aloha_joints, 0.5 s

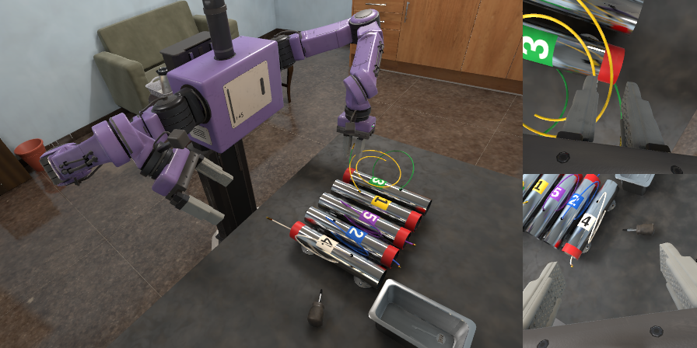R joints 100 111 109 124 93 86 -44, 411 -393 309, 58 40 -71, 57 -82 0, 94. L joints 106 36 76 108 76 90 -42, 457 70 123, 1 -10 -99, -100 -9 0, 26. Torso joints 696. Base. Camera 801 -639 737, -55 52 -65, 76 64 -13
[1.852, 0.626, 1.319, 1.890, 1.322, 1.574, -0.733, 0.28, 1.743, 1.937, 1.897, 2.157, 1.622, 1.496, -0.768, 1.00, 0.696, 0.000, 0.000, 0.000]

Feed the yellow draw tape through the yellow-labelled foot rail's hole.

[1.816, 0.619, 1.293, 1.895, 1.296, 1.535, -0.714, 0.00, 1.743, 1.936, 1.897, 2.156, 1.622, 1.496, -0.768, 1.00, 0.696, 0.000, 0.000, 0.000]
